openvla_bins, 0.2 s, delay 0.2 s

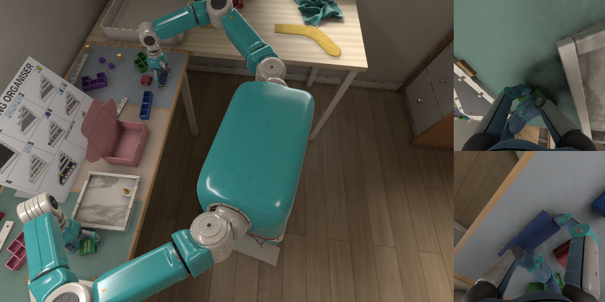R -299 -349 1101, 0 45 89, -99 -12 6, 0, tips 0 23 82, 57 0 122, 0 -2 99, -57 0 122. L -476 307 772, 8 72 69, -21 -66 72, 0, tips 0 -23 80, 6 0 123, 0 5 96, -53 0 123. Base. Camera 1602, 0 -45 -89

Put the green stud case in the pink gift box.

127 120 101 128 128 128 0 128 128 128 128 128 128 128 128 128 128 128 128 130 113 102 128 131 134 0 128 128 128 128 128 128 128 128 128 128 128 128 128 128 128
